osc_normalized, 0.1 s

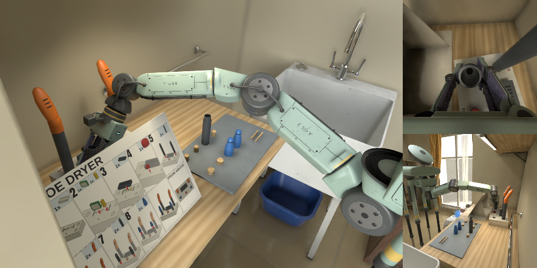R 866 337 936, -3 64 -76, 100 5 0, 30. Base. Camera 269 591 1514, 50 -62 -61, -75 -66 6

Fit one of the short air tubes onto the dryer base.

[-0.003, 0.029, -0.007, -0.085, -0.004, 0.001, 0.99, 0.000, 0.000, 0.000]
